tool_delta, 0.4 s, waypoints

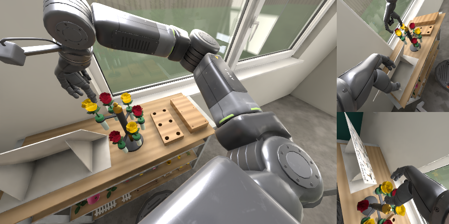R -270 231 288, 3 100 0, -91 2 42, 58, tips 15 10 124, 23 83 125, 6 83 125, -10 41 66, -21 39 60. L -428 187 10, 0 100 0, -17 0 -99, 46, tips 15 -16 124, 24 -77 125, 6 -78 125, -10 -40 66, -21 -39 59. Base. Head -35 47. Camera 589, 0 73 69, 100 0 0

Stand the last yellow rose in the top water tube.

R449454480500500506538t500478499i500520500m500523500r500500500l500500500 L500500500500500500501t500500500i500500500m500500500r500500500l500500500 B500500500
